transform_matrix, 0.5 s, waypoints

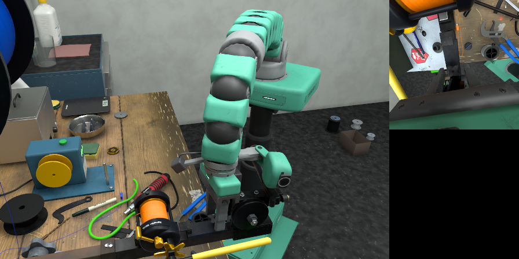R 784 193 196, 14 3 -99, -63 -77 -11, 44. Camera 1239 422 736, -72 -45 -53, -53 85 0
matrix: 0.761 -0.633 0.139 0.784 -0.643 -0.765 0.031 0.193 0.087 -0.113 -0.990 0.196; gripper: 0.044

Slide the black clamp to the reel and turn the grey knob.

matrix: 0.761 -0.634 0.138 0.784 -0.643 -0.765 0.031 0.192 0.086 -0.112 -0.990 0.198; gripper: 0.021
